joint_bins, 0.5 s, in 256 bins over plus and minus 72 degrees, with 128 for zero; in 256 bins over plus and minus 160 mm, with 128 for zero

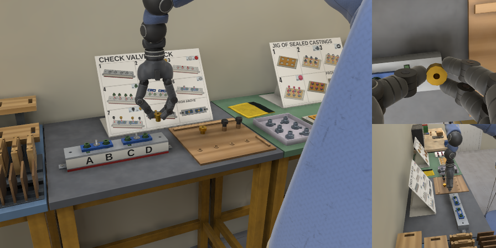R joints 121 24 -122 108 -65 21 -67, 736 -83 123, 0 -1 -100, -53 -85 1, 16, tips 0 -20 177, 15 19 178, -15 19 178. Torso joints 638. Camera -52 579 520, 65 -65 -39, -71 -70 0

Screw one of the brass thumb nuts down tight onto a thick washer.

128 108 126 114 136 136 70 2 128 129 127 128 128 128 128 128 128 129
